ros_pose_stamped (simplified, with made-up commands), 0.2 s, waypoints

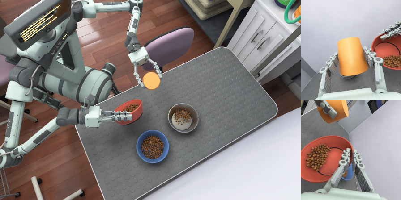R 570 -208 1030, 88 43 -20, 45 -65 61, 6. L 605 -26 1052, 71 -70 3, -68 -70 -22, 72. Camera 734 -392 1779, -13 35 -93, 93 37 1
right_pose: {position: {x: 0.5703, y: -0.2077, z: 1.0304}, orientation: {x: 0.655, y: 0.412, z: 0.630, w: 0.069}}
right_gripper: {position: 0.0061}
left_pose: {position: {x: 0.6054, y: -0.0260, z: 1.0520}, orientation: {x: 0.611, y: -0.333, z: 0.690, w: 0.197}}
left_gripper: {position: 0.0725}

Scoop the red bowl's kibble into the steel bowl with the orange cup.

right_pose: {position: {x: 0.5749, y: -0.1875, z: 1.0254}, orientation: {x: 0.709, y: 0.390, z: 0.585, w: 0.048}}
right_gripper: {position: 0.0004}
left_pose: {position: {x: 0.5577, y: -0.0299, z: 1.0540}, orientation: {x: 0.602, y: -0.312, z: 0.699, w: 0.226}}
left_gripper: {position: 0.0667}
